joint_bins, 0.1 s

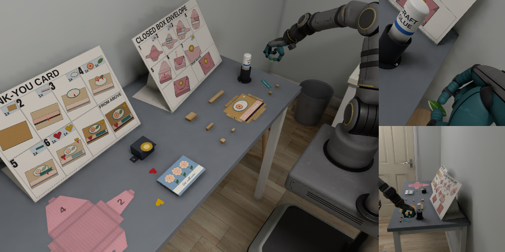R joints 63 31 25 95 22 30 -57, 485 -286 68, 0 0 -100, 100 -6 0, 4, tips 15 27 90, 16 49 92, 5 38 54. Torso joints 482. Base. Camera 46 822 765, 45 -57 -69, -78 -62 0

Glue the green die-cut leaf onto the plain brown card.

128 127 128 127 127 130 130 0 128 128 128 128 128 128 128 128 128 124 128 128 128
